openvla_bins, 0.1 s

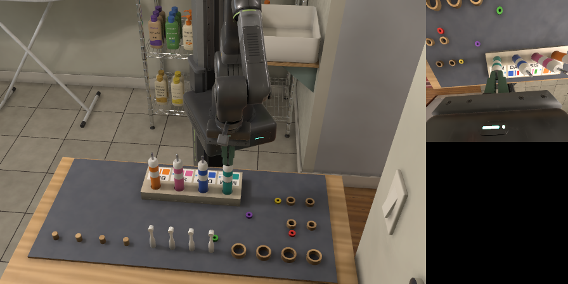R 41 49 1264, 1 75 66, -99 -6 8, 4. Base. Camera 1026, 0 -76 -65

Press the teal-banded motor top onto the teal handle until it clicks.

128 131 131 128 128 128 1 128 128 128
